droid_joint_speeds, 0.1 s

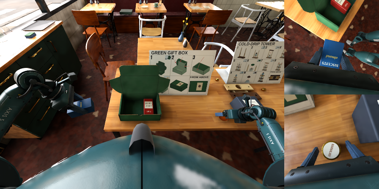R joints -5 39 11 86 -135 61 -12, 442 -500 31, 48 -1 -88, -1 -100 1, 88. L joints 12 50 -7 119 -107 95 -37, 392 265 195, 13 -39 -91, -94 -35 1, 53. Torso joints 474. Base. Head 0 50. Camera 107 0 618, 64 0 -77, 0 -100 0

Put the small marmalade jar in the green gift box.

[0.03, -0.01, -0.02, -0.03, -0.01, -0.01, 0.00, 0.20, 0.00, 0.00, 0.00, 0.00, 0.00, 0.00, 0.00, 0.61, 0.000, 0.000, 0.000, 0.00, 0.00, 0.00]
